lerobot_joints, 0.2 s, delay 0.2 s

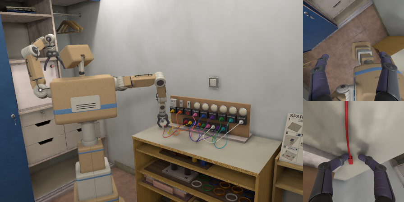R joints 62 107 -123 98 -8 -5 13, 156 -658 17, 34 -16 -93, 42 91 0, 24, tips 0 -20 146, 0 20 147. L joints 161 13 -147 66 79 115 13, 333 197 588, 15 -1 -99, 0 -100 1, 126, tips 0 75 146, 0 -74 147. Torso joints 586. Base. Camera -1755 34 741, 93 -29 -23, -31 -95 -5
{"right_j1.pos": 62.1, "right_j2.pos": 106.8, "right_j3.pos": -123.2, "right_j4.pos": 98.5, "right_j5.pos": -7.9, "right_j6.pos": -5.0, "right_j7.pos": 13.2, "right_grip.pos": 19, "right_thumb_x.pos": 0.0, "right_thumb_y.pos": -20.5, "right_thumb_z.pos": 145.9, "right_index_x.pos": 0.0, "right_index_y.pos": 19.9, "right_index_z.pos": 146.6, "left_j1.pos": 161.2, "left_j2.pos": 12.8, "left_j3.pos": -147.1, "left_j4.pos": 66.1, "left_j5.pos": 79.0, "left_j6.pos": 115.0, "left_j7.pos": 13.3, "left_grip.pos": 100, "left_thumb_x.pos": 0.0, "left_thumb_y.pos": 74.6, "left_thumb_z.pos": 146.0, "left_index_x.pos": 0.0, "left_index_y.pos": -74.1, "left_index_z.pos": 146.5, "t1.pos": 585.9, "forward.pos": 0.0, "left.pos": 0.0, "turn_left.pos": 0.0}

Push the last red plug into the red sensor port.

{"right_j1.pos": 61.6, "right_j2.pos": 105.9, "right_j3.pos": -121.8, "right_j4.pos": 98.4, "right_j5.pos": -8.2, "right_j6.pos": -4.1, "right_j7.pos": 10.0, "right_grip.pos": 19, "right_thumb_x.pos": 0.0, "right_thumb_y.pos": -21.0, "right_thumb_z.pos": 145.7, "right_index_x.pos": 0.0, "right_index_y.pos": 19.8, "right_index_z.pos": 146.3, "left_j1.pos": 161.2, "left_j2.pos": 12.8, "left_j3.pos": -147.1, "left_j4.pos": 66.0, "left_j5.pos": 78.9, "left_j6.pos": 115.0, "left_j7.pos": 13.2, "left_grip.pos": 100, "left_thumb_x.pos": 0.0, "left_thumb_y.pos": 74.6, "left_thumb_z.pos": 146.0, "left_index_x.pos": 0.0, "left_index_y.pos": -74.1, "left_index_z.pos": 146.5, "t1.pos": 585.9, "forward.pos": 0.2, "left.pos": 0.1, "turn_left.pos": 0.0}
